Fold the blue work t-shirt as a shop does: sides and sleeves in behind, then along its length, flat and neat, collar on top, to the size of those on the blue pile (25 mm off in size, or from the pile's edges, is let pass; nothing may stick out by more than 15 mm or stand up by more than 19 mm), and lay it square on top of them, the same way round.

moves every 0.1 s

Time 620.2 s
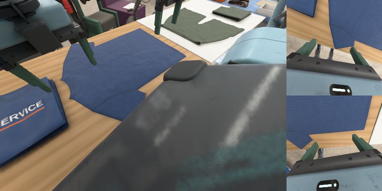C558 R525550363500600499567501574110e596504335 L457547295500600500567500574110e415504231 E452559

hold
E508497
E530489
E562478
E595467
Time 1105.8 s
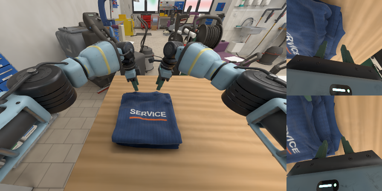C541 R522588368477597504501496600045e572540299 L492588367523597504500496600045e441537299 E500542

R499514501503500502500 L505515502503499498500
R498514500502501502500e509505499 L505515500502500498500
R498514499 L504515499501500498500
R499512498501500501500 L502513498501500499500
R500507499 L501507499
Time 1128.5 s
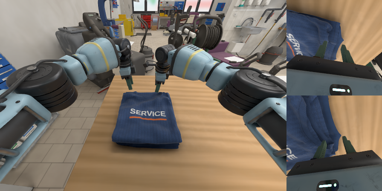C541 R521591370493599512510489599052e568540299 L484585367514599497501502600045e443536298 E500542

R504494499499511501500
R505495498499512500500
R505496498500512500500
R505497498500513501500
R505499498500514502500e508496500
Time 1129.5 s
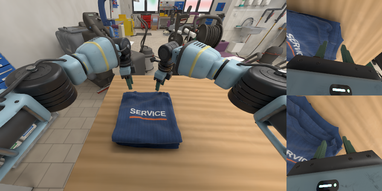C541 R525588368496599514560491579052e574537298 L484585366514599497501502600045e443535298 E500542

R502500499499517502500
R501500498499517502500
R502501499500516502500
R502501499500516501500e502496499
R502501499500516501500
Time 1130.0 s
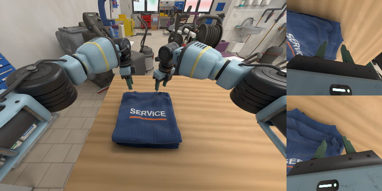C541 R526589367497599515582494557052e575537298 L484585367514599497501502600045e442536298 E500542

R501500499500516502500
R502501499499516502500
R502500500499515502500
R501501499500514501500
R501501499500514501500
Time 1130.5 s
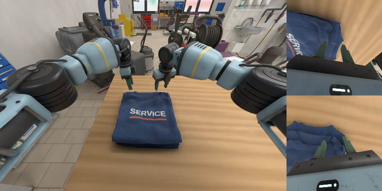C541 R527589367499599515595497531052e576537298 L484585367514599497501502600045e443536298 E500542

R501501500500513502500
R501501500500513502500
R500501499499512501500
R500501499499511501500
R499501500500510501500
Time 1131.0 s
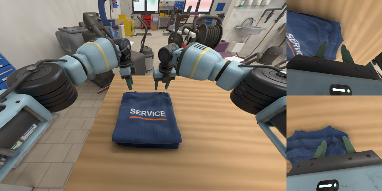C541 R527590367499599514600499508052e576538298 L484585367514599497501502600045e443536298 E500542

R500501500500509501500
R500500500500507501500
R501500500500504500500
hold
hold
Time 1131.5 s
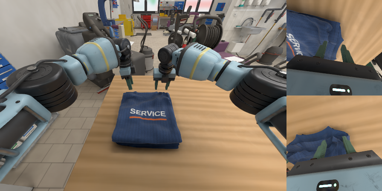C541 R527590367500599514600500500052e576538298 L484585367514599497501502600045e443536298 E500542

R500503500500500500494
R499506500e501499499
R499509500
R499509499
R500510499
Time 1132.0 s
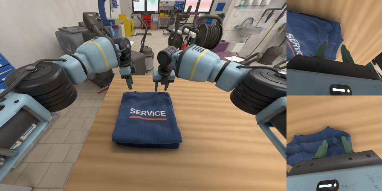C541 R527593366500599514600500500046e576538298 L484584366514599497501502600045e442535298 E500542

R500511499
R500511499
R499510499
R500509500499501500500
R500507500
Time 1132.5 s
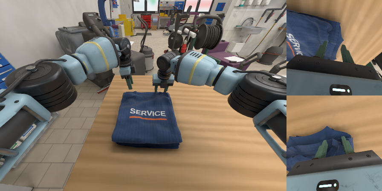C541 R527598366500599514600500499046e576541298 L484585366514599497501502600045e442535298 E500542

R500504500
hold
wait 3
R500500499500500500494
R500500498
R500500498
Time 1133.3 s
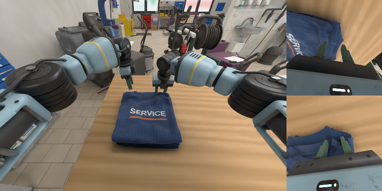C541 R527599365500599514600500499040e576542298 L484585366514599497501502600045e442535298 E500542

R500500499500500500494
hold
R500500500500500500494
hold
R500500500500500500494
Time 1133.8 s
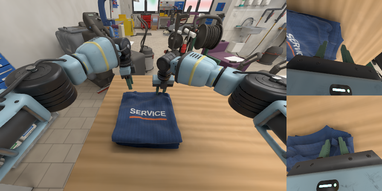C541 R527599365500599514600500499022e576542298 L484585366514599497501502600045e442535298 E500542

hold
R500500500500500500494
hold
R500500500500500500494
hold
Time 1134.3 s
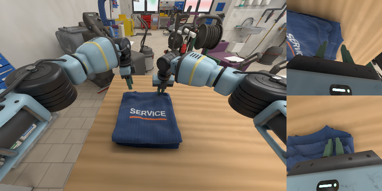C541 R527599365500599514600500499011e576542298 L484585366514599497501502600045e442535298 E500542

R500500500500500500497
hold
R500500500500500500497
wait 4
R500500500500500500504
R500500501
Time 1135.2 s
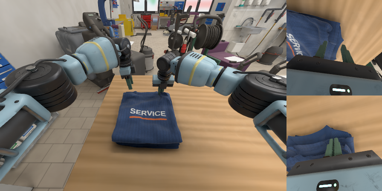C541 R527599365500599514600500499003e576542298 L484585366514599497501502600045e442535298 E500542

R500499502
R499498502501500500500
R499497503
R500497503
R500497503501499500500
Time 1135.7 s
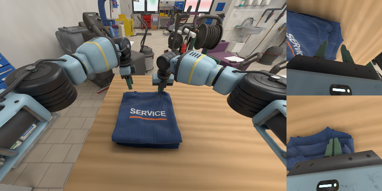C541 R526598367500599515600500499003e575541298 L484585366514599497501502600045e442535298 E500542

R499497503
R499497503
R500498502
R500499501
hold
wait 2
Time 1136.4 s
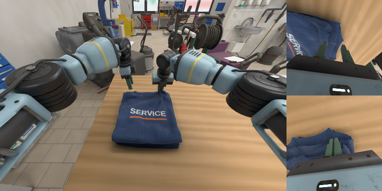C541 R526597368500599515600500500003e575541299 L484585366514599497501502600045e442535298 E500542

R500500501501500501500
R499500503
R499500505501500501500
R499500506501500502500
R499500506502501502500
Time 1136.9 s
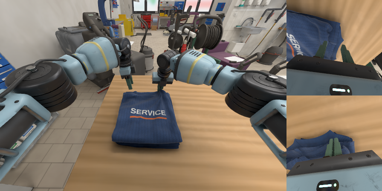C541 R526597370497598517600503500003e574541299 L484585366514599497501502600045e443535298 E500542

R499500506502501502500
R499500506502500502500
R499500506502500502500
R499501505502500502500
R499502504502500503500
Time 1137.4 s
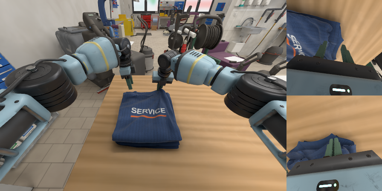C541 R525597373494598521600506499003e574542299 L484585366514599497501502600045e442535298 E500542

R500502504502500503500
R500502504501500502500
R499503503501500502500
R499503503
R500502502501500501500
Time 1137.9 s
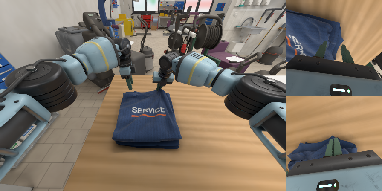C541 R525598375490597523599510499003e575544299 L484585366514599497501502600045e442535298 E500542

hold
hold
hold
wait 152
R500500500500500502500 L502500501500500500494
R500500500500500503500 L505500502501500500500
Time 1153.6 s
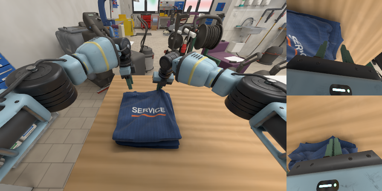C541 R525598374489597523599511500003e576544298 L484584367514599497501502600039e443535298 E500542

R501500500500500504500 L507501502501500500495
R500500500500500505500 L506502503502500501500
R500500500500500506500 L506502503502500501500
R500500500500500506500 L507503502502500500500
R501500500500500506500e509501498 L508504502502500500500
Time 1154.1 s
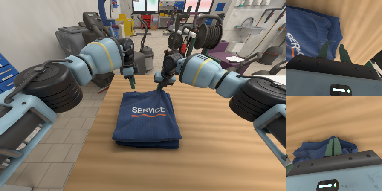C541 R525598374480595523598521499003e580546298 L487585368513599501501499600034e447536298 E500542

R500500500500500506500 L508504503502499500500
R500500500500500506500 L508505502503499500500
R500501499500500506500 L508507502503500500500
R499501500500500505500 L506507502502500501500
R500500500500500504500 L507507502502500501500
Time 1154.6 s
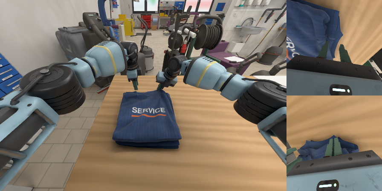C541 R525599374470593523595531499003e584548297 L492589369513599505500495600034e449537298 E500542

L507508502503500500500
L506508501
L505510500501499500500
L506512499
L505513498
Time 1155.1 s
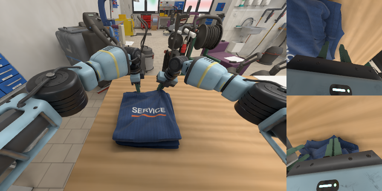C541 R525599374468592523595533499003e585548297 L495594369512599508499492600034e449540298 E500542

L503512497
L501509495
L501507494
L501507496
L500507498
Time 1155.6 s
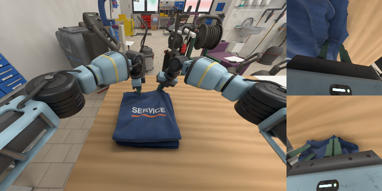C541 R525599374469592523595532499003e585548297 L496599367512599508500492600034e446542299 E500542

L500505499
hold
hold
hold
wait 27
L500501501501500500500
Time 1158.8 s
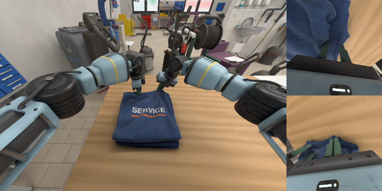C541 R525599374469592523595532499003e585548297 L496600367512599508500492600034e446542299 E500542

hold
L499501502501500500500
L499501503
L499501505
L499501506501500500500
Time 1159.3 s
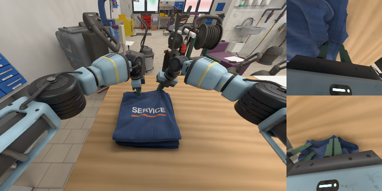C541 R525599374469592523595532499003e585548297 L496600368512599509500491600034e447543299 E500542

L498501506
L498501506
L499501506501500500500
L499501506502500500500
L499501506
